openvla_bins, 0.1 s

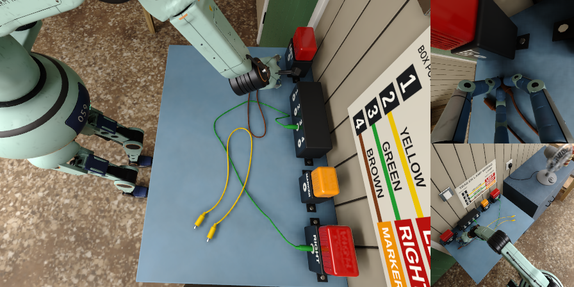R 192 -238 768, 45 -31 84, -37 79 49, 9, tips 0 -11 143, 12 4 144, -12 4 144. Base. Camera 628, 0 -39 -92

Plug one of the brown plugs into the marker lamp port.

128 128 128 128 128 128 0 128 128 128 127 127 127 129 127 127 128 128 128
